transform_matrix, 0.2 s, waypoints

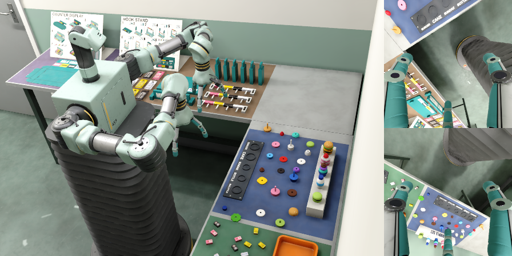R 378 -25 286, 0 0 -100, 0 100 0, 142, tips 0 -82 147, 71 41 147, -71 41 147. L 369 253 277, 0 0 -100, 0 -100 0, 142, tips 0 82 147, 71 -41 147, -71 -41 147. Base. Camera 927 -1060 1262, -35 70 -62, 93 36 -11
right matrix: -1.000 -0.001 0.002 0.378 -0.001 1.000 0.002 -0.025 -0.002 0.002 -1.000 0.286; gripper: 0.142; thumb: 0.000 -0.082 0.147; index: 0.071 0.041 0.147; middle: -0.071 0.041 0.147
left matrix: 1.000 0.000 0.003 0.369 0.000 -1.000 0.001 0.253 0.003 -0.001 -1.000 0.277; gripper: 0.142; thumb: 0.000 0.082 0.147; index: 0.071 -0.041 0.147; middle: -0.071 -0.041 0.147
base: 0.000 0.000 0.000

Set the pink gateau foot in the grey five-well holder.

right matrix: -1.000 0.000 -0.001 0.382 0.000 1.000 -0.001 -0.024 0.001 -0.001 -1.000 0.284
left matrix: 1.000 0.000 -0.001 0.373 0.000 -1.000 -0.002 0.254 -0.001 0.002 -1.000 0.275
base: 0.028 0.016 -0.003
